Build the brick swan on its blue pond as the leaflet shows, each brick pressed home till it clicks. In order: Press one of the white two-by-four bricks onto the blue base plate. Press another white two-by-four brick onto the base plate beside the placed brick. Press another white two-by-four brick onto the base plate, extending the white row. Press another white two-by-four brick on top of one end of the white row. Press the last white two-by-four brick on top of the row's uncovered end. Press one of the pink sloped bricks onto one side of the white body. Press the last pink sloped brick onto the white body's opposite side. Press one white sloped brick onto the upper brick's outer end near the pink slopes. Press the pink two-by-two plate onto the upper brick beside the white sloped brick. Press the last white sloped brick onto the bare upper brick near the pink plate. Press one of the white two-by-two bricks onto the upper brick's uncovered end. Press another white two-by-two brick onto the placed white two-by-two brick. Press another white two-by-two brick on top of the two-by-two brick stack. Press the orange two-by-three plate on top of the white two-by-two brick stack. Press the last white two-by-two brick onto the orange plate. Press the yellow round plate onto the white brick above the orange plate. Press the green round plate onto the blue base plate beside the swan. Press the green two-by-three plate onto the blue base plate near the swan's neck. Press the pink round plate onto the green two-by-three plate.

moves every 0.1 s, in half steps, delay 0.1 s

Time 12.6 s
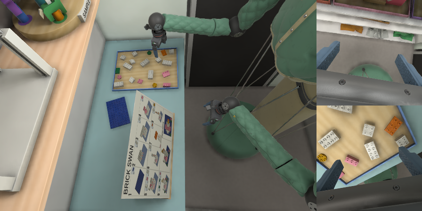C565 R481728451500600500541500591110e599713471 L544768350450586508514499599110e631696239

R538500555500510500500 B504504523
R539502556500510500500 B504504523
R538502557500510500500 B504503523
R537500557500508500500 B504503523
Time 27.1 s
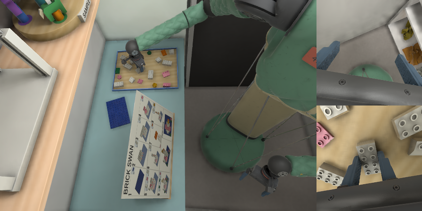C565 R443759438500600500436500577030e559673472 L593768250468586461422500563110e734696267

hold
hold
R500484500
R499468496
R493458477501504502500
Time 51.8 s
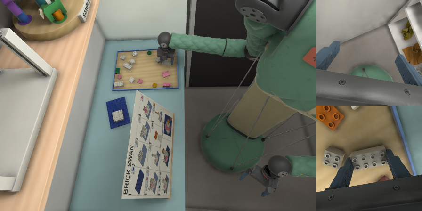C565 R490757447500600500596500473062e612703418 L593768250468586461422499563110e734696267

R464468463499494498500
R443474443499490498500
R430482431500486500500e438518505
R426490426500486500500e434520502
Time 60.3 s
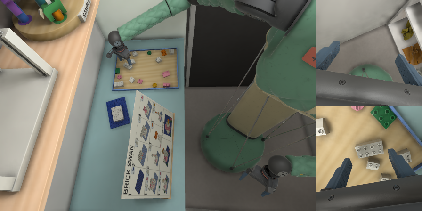C565 R420747446500600500418500557072e536659479 L593768250468586461422500563110e734696267

hold
R501500497500500500500
R502504499
R502514499
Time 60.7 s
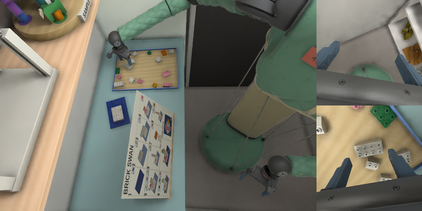C565 R420747446500600500418500557072e536658480 L593768250468586461422500563110e734696267

R502526499
R501540497
R501548497
R502544499
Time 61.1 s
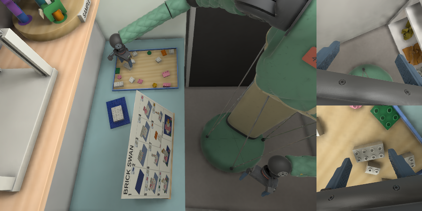C565 R420754446500600500418500557072e536660478 L593768250468586461422500563110e734696267

R502530499
R502514499
hold
R502500499
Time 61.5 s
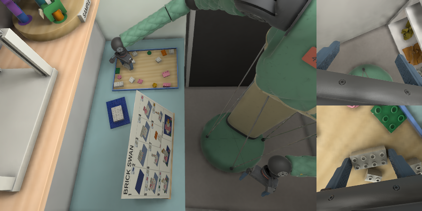C565 R420759446500600500418500557072e535663476 L593768250468586461422500563110e734696267

R502500499500502500460
R502500499500502500460
R502500499500500500460
R502500499500500500460
R502500499500500500490
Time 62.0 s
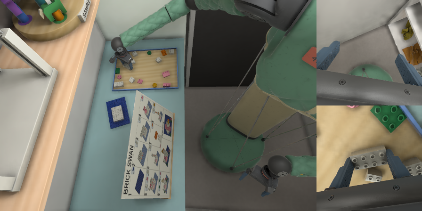C565 R420759446500600500418500558062e535663476 L593768250468586461422500563110e734696267

R500500500500500500490
R500500500500500500490
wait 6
R501500497
hold
hold
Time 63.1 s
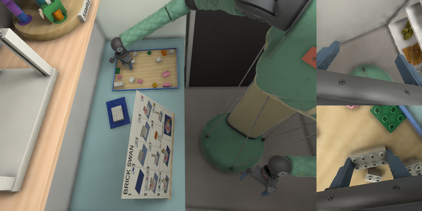C565 R420759446500600500418500558062e535663476 L593768250468586461422500563110e734696267

hold
R502484499
R502468495
R500460472501504502500
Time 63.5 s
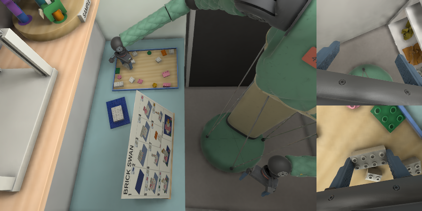C565 R420757446500600500418500558062e535663476 L593768250468586461422500563110e734696267

R498462445500510500500
R495468416500516500500
R492476398500520500500
R493484389500522500500
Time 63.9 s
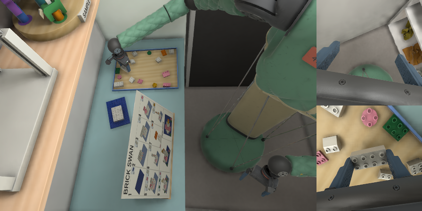C565 R419749433500600500424500565062e534663476 L593768250468586461422500563110e734696267

R493488389500524500500
R493490389500522500500
R493492389498522501500
R494494391497522499500
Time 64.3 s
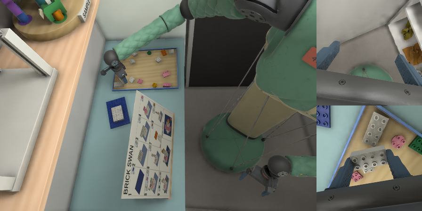C565 R417747409500600501436499576062e528671468 L593768250468586461422500563110e734696267

R493496391499522498500
R491498385500522500500
R492500387500522500500
R495500388500522500500
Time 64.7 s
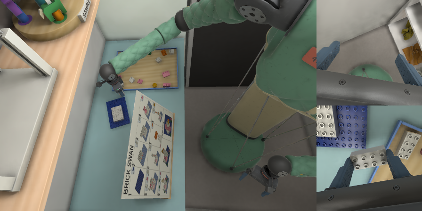C565 R415746386501600500449500586062e520679456 L593768250468586461422500563110e734696267

R495500388498524501500
R495502388498524501500
R494504393500522500500
R494508408500518500500
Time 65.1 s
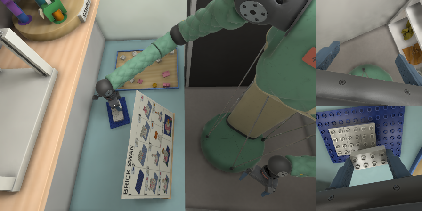C565 R413747362501600500464500593062e513688441 L593768250468586461422500563110e734696267

R496512424500514500500
R498518451498510501500
R503522480
R504518494
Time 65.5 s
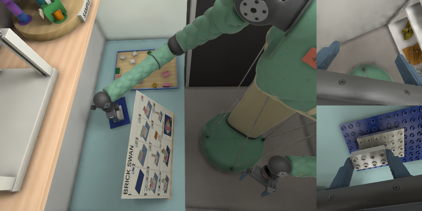C565 R412750349501600500473500596062e509694428 L593768250468586461422500563110e734696267

hold
hold
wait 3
R503498503
hold
